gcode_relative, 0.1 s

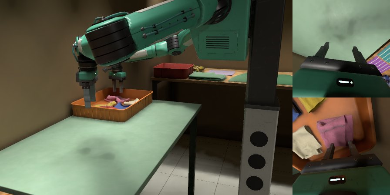R 726 -370 68, 0 1 -100, 96 -28 0, 47. L 481 328 201, 0 0 -100, -35 94 0, 80. Base. Camera -95 1211 489, 36 -90 -26, -93 -37 -1

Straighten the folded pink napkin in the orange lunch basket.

T1 G91 G1 X3.1 Y-1.3 Z-4.1 A0.0 B0.8 C0.0 S42.8
